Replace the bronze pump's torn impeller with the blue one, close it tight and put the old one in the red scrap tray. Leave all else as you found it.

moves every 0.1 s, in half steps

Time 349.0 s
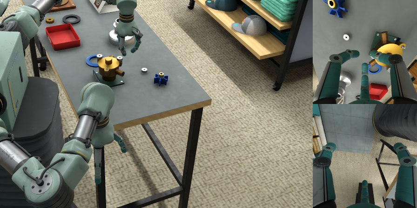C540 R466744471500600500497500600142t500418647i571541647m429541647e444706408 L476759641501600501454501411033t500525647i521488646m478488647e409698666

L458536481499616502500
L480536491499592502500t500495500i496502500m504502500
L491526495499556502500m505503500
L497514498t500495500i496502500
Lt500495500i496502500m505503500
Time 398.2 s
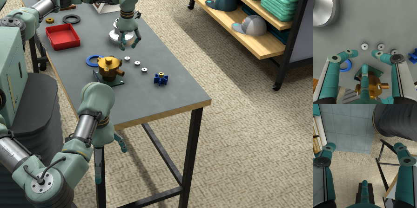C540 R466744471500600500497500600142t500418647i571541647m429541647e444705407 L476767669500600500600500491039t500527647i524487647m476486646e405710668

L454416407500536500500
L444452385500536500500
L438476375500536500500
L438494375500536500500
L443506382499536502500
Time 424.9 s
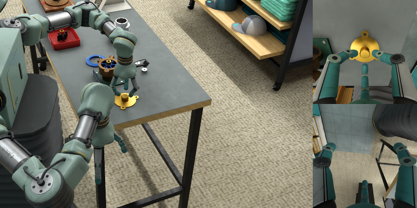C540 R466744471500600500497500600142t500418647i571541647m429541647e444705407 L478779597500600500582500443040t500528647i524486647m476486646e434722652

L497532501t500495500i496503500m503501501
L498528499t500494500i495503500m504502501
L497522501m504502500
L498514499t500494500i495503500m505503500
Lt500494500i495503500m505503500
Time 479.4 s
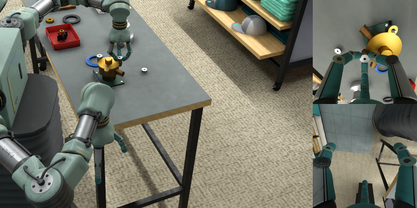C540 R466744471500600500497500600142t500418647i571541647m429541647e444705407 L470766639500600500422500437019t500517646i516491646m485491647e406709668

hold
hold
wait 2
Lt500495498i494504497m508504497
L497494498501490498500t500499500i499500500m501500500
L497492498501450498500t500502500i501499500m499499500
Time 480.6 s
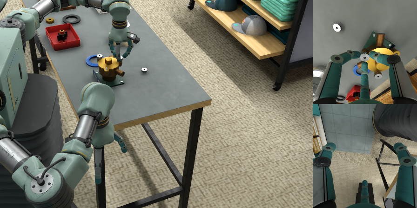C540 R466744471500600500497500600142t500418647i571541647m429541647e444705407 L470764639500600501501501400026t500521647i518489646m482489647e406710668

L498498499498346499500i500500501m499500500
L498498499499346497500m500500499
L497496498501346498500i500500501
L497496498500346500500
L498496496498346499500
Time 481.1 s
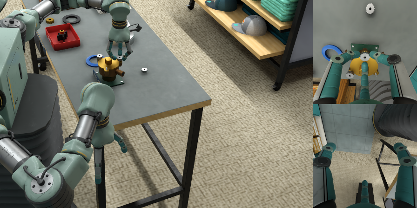C540 R466744471500600500497500600142t500418647i571541647m429541647e444705407 L470764639500600500591500458027t500522647i519489647m481489646e406713668

L499498497498344499500
L499498497500344500500
L498498499500346500500
L498496499500346500500
L498496499501346498500
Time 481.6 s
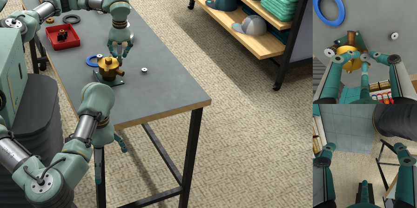C540 R467744471500600500497500600142t500418647i571541647m429541647e444705407 L470764639500600500577500564027t500522647i519489647m481489646e407716668

L498496499501346498500e506510497
L497498498500346500500
L498498499498346499500
L498498499498344499500
L498498499500344500500
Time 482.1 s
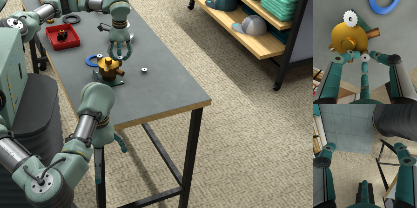C540 R466744471500600500497500600142t500418647i571541647m429541647e444705407 L470764639500600500487500599027t500522647i519489647m481489646e407719667

L498498499500346500500
L497498498500346500500
L497498498500346500500
L497502498500346500500
L498504499500354500500
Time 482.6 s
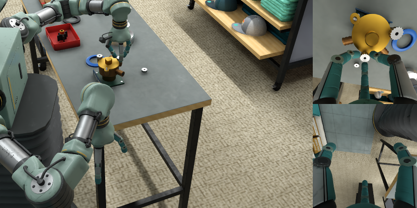C540 R466744471500600500497500600142t500418647i571541647m429541647e444705407 L470765639500600500405500531027t500522647i519489647m481489646e408724666

L498504499501396498500
L498500499501444498500
hold
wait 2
L498498499500500500500
Lt500495500i495503500m504503500
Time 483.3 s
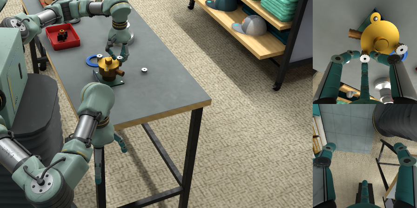C540 R466744471500600500497500600142t500418647i571541647m429541647e444705407 L470765639500600501401500485027t500522647i519489647m481489646e408726665

hold
L497498498500526500500t500495500i495503500
L497498498500574500500t500498499i498501499m501501499
L497500498500620500500t500494497i493505496m507504497
L498500499500644500500t500490495i487509492m513507493
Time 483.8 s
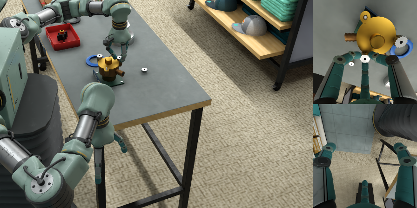C540 R466744471500600500497500600142t500418647i571541647m429541647e444705407 L470766639500600500402500518021t500518647i515490647m483491647e408725666

L498498499500652500500t500488494i485510491m517508491
L498498499500654500500
L498496499500654500500i486509492m516507492
L498496499502654501500
L498496499502654501500
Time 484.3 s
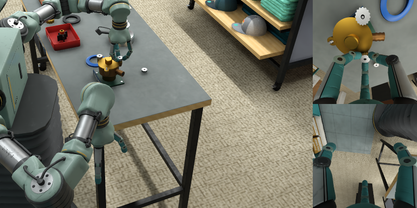C540 R466744471500600500497500600142t500418647i571541647m429541647e444705407 L470766639500600500473500596019t500518646i514491646m484491646e407719667

L499496497500654500500
L499498497500656500500
L499498497500656500500i487511492m515506493
L499496497501656498500
L499496497500654500500
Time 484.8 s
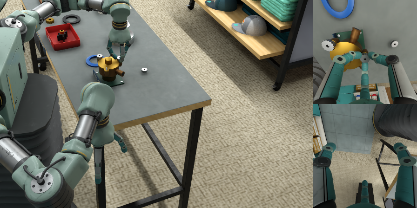C540 R466744471500600500497500600142t500418647i571541647m429541647e444705407 L470766639500600500567500574019t500518646i515492646m485491646e407715668

L498496496500654500500
L497496498500654500500
L497496498500656500500
L498496496500656500500
L498496496500654500500
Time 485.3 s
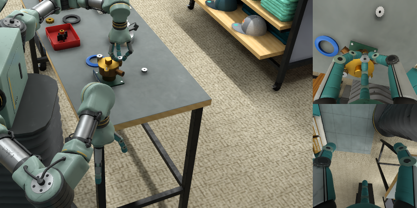C540 R467744471500600500497500600142t500418647i571541647m429541647e444705407 L470766639500600500596500471019t500518646i515492647m485491646e406713668

L498496496500654500500
L497498498500654500500
L498496496501656498500
L497496498501656498500
L497496498500656500500
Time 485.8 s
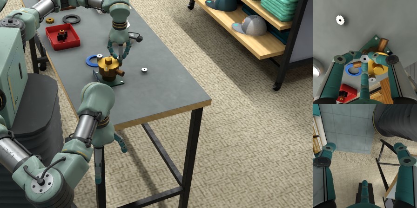C540 R467744471500600500497500600142t500418647i571541647m429541647e444705407 L470766639500600500505500400019t500517646i515491647m485491646e406710668

L498496499500654500500
L498496499502654501500
L497496498500628500500
L497496498500580500500t500489495m517504492
L498496499500536500500i489515491m518502492
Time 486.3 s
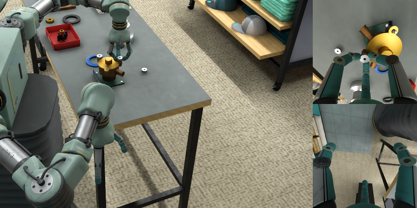C540 R467744471500600500497500600142t500418647i571541647m429541647e444705407 L470766639500600500422500437019t500517646i513487647m483494646e406709668

hold
Li490518491m518499492
Li490519491m519498492
hold
Li491520491m519497492
Lt500495498i494508496m508501497
Lt500499500i499500500m500501500
L498494496t500501500i501499500m499500500
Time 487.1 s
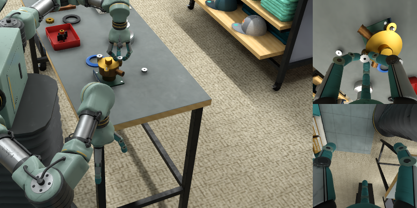C540 R466744471500600500497500600142t500418647i571541647m429541647e444705407 L470766639500600500417500444021t500518647i513486647m482495646e406708668

Lt500503500i503499500m498498500
L498486499t500504500i504499500m498497500
L498476499t500507500i508498500m496495500
L510462503500488500500i507500500m496494500
L530454512500466500500m498495500
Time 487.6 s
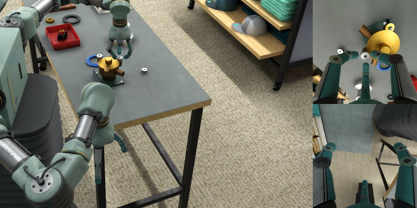C540 R466744471500600500497500600142t500418647i571541647m429541647e444705407 L471763639500600500418500443033t500525647i520485647m478491646e406708668

L561458523500432500500i503502500
L589472534500396500500m500498500
L605496542500372500500
L609522544500358500500
L592548536501356498500
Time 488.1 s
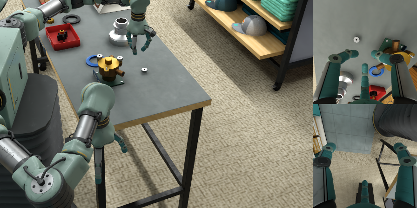C540 R467745471500600500497500600142t500418647i571541647m429541647e444705407 L491760647499600499486499401036t500526646i522487647m477487646e420707662

L564574525501354498500
L533586514501354498500
L512588507501354498500
L503574502501368498500
L498558499501390498500
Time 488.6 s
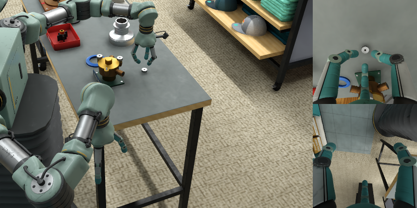C540 R466744471500600500497500600142t500418647i571541647m429541647e444705407 L497777650500600500577500437036t500526646i522487647m477487646e427718657

L498540499501424498500
L498522499501458498500
hold
hold
L497498498
hold
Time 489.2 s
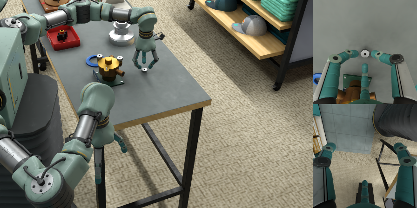C540 R466744471500600500497500600142t500418647i571541647m429541647e444705407 L498781650500600500591500459036t500526646i522487647m477487646e427722657

hold
L497506498
L496514495
L496522495
L498522496t500496500i496503500m503502500
L497520498t500495500m504502500
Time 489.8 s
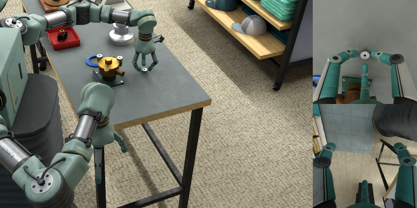C540 R466744471500600500497500600142t500418647i571541647m429541647e444705407 L497785649500600500591500458035t500526646i522487647m477487646e427724657

L498516499i496503500
L498510499t500495500i495503500m504502500
L498504499t500495500i495503500m504502500
Lt500495500i495503500m504502500
Lt500501500i500500499m504502500
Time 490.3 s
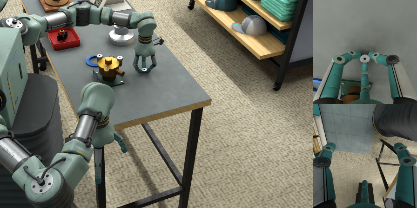C540 R467744471500600500497500600142t500418647i571541647m429541647e444705407 L497787649500600500591500458023t500519647i517490647m482490646e427725656

Lt500499500i497502499m501501500
Lt500495498i492505496m506503497
Lt500489496i487508494m510506495
Lt500488494i485509492m513507493
hold
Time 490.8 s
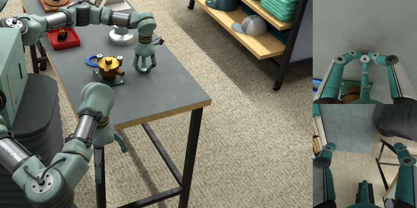C540 R467744471500600500497500600142t500418647i571541647m429541647e444705407 L497788649500600500591500458020t500517647i515491647m484491646e427725656

hold
L499482497t500493497i490507495m509505496
L499464497500492500500
L498436499500456500500
L497416498500416500500
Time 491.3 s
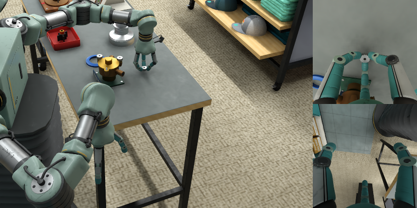C540 R467744471500600500497500600142t500418647i571541647m429541647e444705407 L497785649500600500592500461020t500518646i515491647m484491646e427723657

L491400495500384500500e509472500
L484392488500372500500e503474502
L466396476500368500500t500491496i489508494m511506494
L448408461500368500500t500490496i487509493m513506494
L429434448500368500500t500489495i487510492m513507493
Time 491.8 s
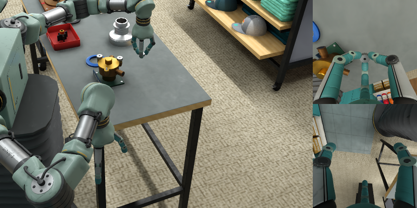C540 R467744471500600500497500600142t500418647i571541647m429541647e444705407 L493763646500600500586500550019t500518646i515491647m484491646e425718659

L416458438500368500500
L409480434498368499500
L405490432498368499500
L405496432497368501500e467542509
L409498434497368501500e475542504
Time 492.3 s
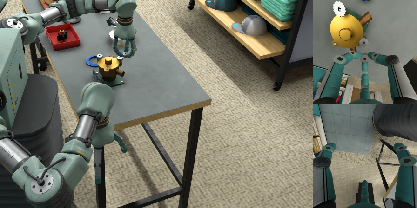C540 R466744471500600500497500600142t500418647i571541647m429541647e444705407 L475757633501600501508499600019t500518646i515492647m484491646e415722663

L417500439497372501500e480530502
L429502448499376502500e480516507
L440504456499378502500e485504505
L449510464499378502500e484504507
L464516475497404501500e490508501
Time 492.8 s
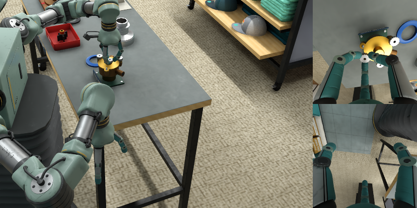C540 R466744471500600500497500600142t500418647i571541647m429541647e444705407 L460758622500600501426500568019t500518646i515492647m484491646e411725665

L480522486498442499500e489506503
L491518495e492506502
Lt500492496i489507494m509505495
Lt500493497i491506495m508505496
hold
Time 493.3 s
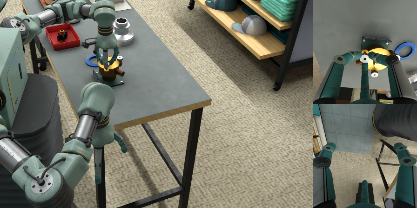C540 R467744471500600500497500600142t500418647i571541647m429541647e444705407 L458762621500600500412500547020t500518646i515491647m484491646e409726665

Lt500492497
hold
L497498498
L497502498
L497506498
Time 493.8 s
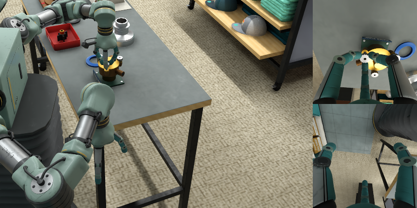C540 R466744471500600500497500600142t500418647i571541647m429541647e444705407 L458762621500600500412500547020t500518647i515491647m484491646e409726665

L498508499e500498500
L498508499e499494502
L498508499
L498508499
L498506499
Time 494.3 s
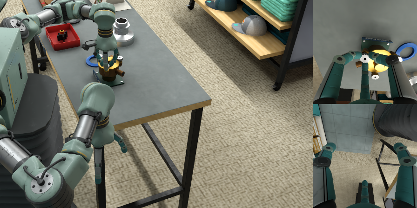C540 R466744471500600500497500600142t500418647i571541647m429541647e444705407 L458764621500600500412500547020t500518647i515491646m484491646e408726666

L498506499500514500500
L498502499500556500500
L497500498500600500500
L497498498502630501500t500490495i490507495m511504495
L498500499502640501500t500491496i492507496m509503496
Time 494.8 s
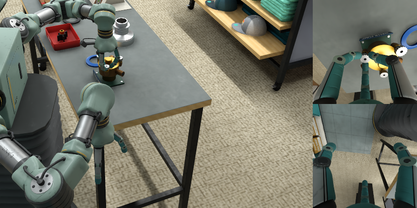C540 R466744471500600500497500600142t500418647i571541647m429541647e444705407 L458765621500600500441500581020t500518647i515491646m483492646e407724666

L498500499500644500500m511504495
L498498499500644500500t500489495i490508495m512504494
L499498497500644500500t500488495i488509494m513505494
L499498497500644500500m513506494
L498498496500644500500
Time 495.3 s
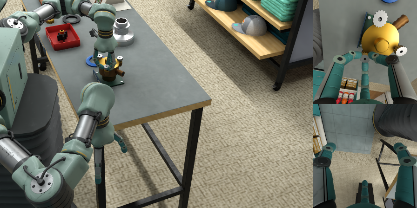C540 R466744471500600500497500600142t500418647i571541647m429541647e444705407 L458765621500600500530500595019t500518646i515492647m484492646e407719667

L498498496500646500500m512506494
L498498496500646500500
L497498498500646500500
L497498498500644500500
L498498496500644500500
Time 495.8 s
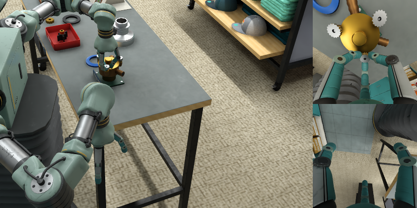C540 R467744471500600500497500600142t500418647i571541647m429541647e444705407 L458765621500600500598500520019t500518646i516492647m485491646e406715668

L498498496500644500500
L498498496500644500500
L497498498500646500500
L497500498500646500500
L497498498500646500500
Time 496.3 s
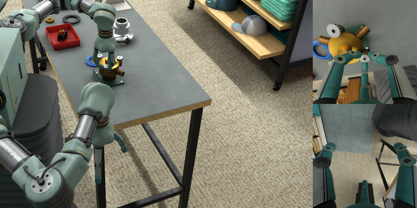C540 R466744471500600500497500600142t500418647i571541647m429541647e444705407 L458765621500600500566500425019t500517646i516492647m485491646e406713668

L497498498500644500500
L497498498500644500500i486508492m511507494
L497498498502644501500
L498498499502644501500
L497498498502644501500
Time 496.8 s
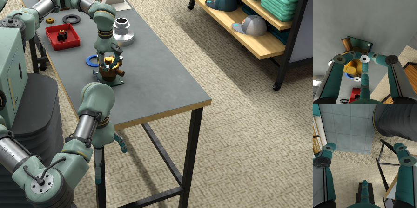C540 R467744471500600500497500600142t500418647i571541647m429541647e444705407 L458765621500600500458500409019t500517646i515491647m484491646e406711668

L498498499500644500500
L498498499500632500500
L498498499500590500500i488510493m513507494
Lt500490495i489510494m513506494
Lt500493496i492508496m509504496
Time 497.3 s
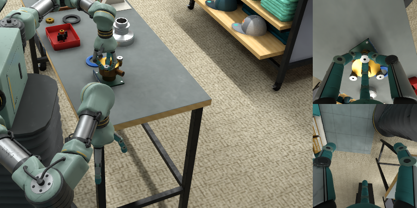C540 R466744471500600500497500600142t500418647i571541647m429541647e444705407 L458765621500600500406500465019t500517646i515491646m483491646e406709668

hold
hold
Lt500493497i493507496
L498496499500492500500t500497499i497503499m504502499
L498494499500450500500t500501500i500499500m499500500
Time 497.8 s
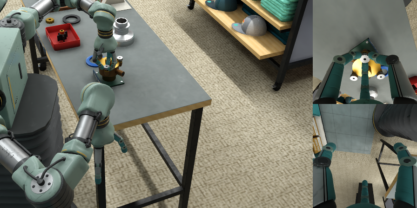C540 R466744471500600500497500600142t500418647i571541647m429541647e444705407 L458765621500600500406500467020t500518646i515491647m483491646e406709668

L498492499500402500500t500502500i501499500m498499500
L498492499500366500500t500502500i502498500m498499500
L498494499500352500500
L498496499500346500500
L498496499500346500500t500501500i502499500
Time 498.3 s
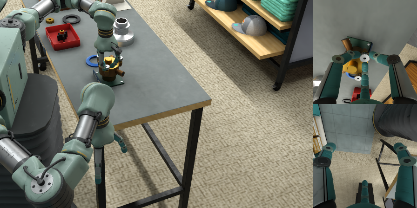C540 R466744471500600500497500600142t500418647i571541647m429541647e444705407 L458765621499600500476500403025t500520646i518489647m481490646e406711668

L498496499501346498500
L498496499501346498500t500501500
L497498498501346498500t500501500e506508497
L497498498498344499500
L498498499498346499500
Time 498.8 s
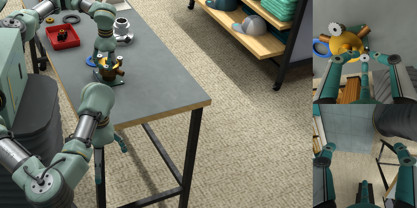C540 R466745471500600500497500600142t500418647i571541647m429541647e444705407 L458764621500600500577500436027t500522646i519488647m481490646e406713668

L498498499500346500500
L498498499500346500500
L498498499500344500500
L498498499501344498500
L498496499500346500500
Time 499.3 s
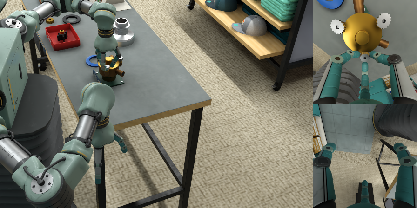C540 R467744471500600500497500600142t500418647i571541647m429541647e444705407 L458764621500600500591500542028t500522646i519488647m481490646e406716668

L498496499500346500500
L498496499500346500500
L498498499500346500500
L498498499500346500500
L497500498500346500500
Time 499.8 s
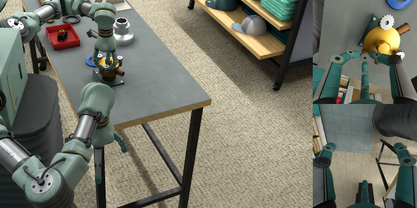C540 R466744471500600500497500600142t500418647i571541647m429541647e444705407 L458764621500600500513500599028t500522646i519488647m481490646e407720667

L498502499500354500500t500496500i496503499m503502500
L497504498500394500500i495503499m504502500
L498502499500452500500t500496500m504502500
L498500499500530500500t500501500i496503500m502501500
L498500499500594500500t500496498i496502498m504503498
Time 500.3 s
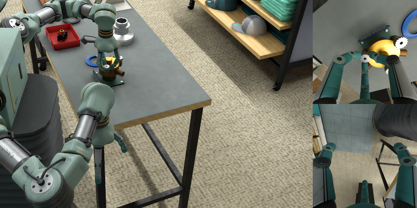C540 R466744471500600500497500600142t500418647i571541647m429541647e444705407 L458765621500600500460500591022t500520647i516491647m483491647e407723666

L498500499500634500500t500492496i491505495m510506495
L498498499500650500500t500489496i490507494m512506494
L498498499500654500500t500491496i492506495m510504495
L498498499500654500500t500491496i491507495m511505494
L498498499500654500500t500490496i489508494m512506494
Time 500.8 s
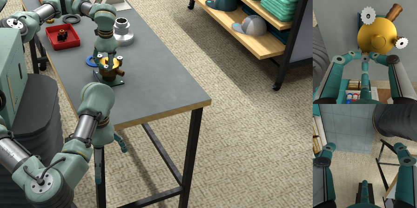C540 R466744471500600500497500600142t500418647i571541647m429541647e444705407 L458765621499600500552500585020t500518646i515490646m485492646e407719667

L498498499500654500500i488509493m512507493
L498496499500654500500
L498496499500654500500
L498496499500656500500
L499498497500656500500
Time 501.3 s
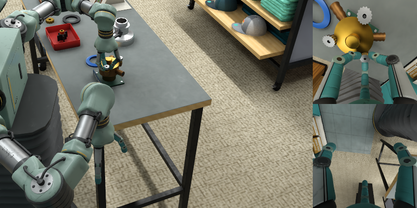C540 R466744471500600500497500600142t500418647i571541647m429541647e444705407 L458765621499600500600501490019t500518646i515491646m485492646e407715668

L499498497500656500500
L499496497500654500500
L499498497500654500500
L499498497500654500500i489510493
L498496496500654500500
